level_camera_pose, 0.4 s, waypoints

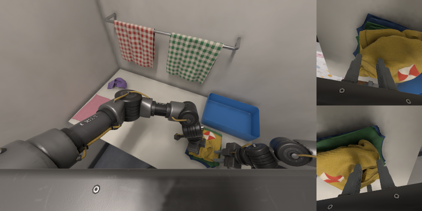R 303 653 121, -36 92 17, -41 1 -91, 30. L 215 655 159, 35 92 -17, 41 1 91, 30. Base. Head 0 56. Camera 759, 0 83 56, 100 0 0
R576663280464592517459501409030 L554664290535592483541501591030 B500500500 E500500

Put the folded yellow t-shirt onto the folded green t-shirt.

R574669281466593516459500409030 L555670290534593484541501591030
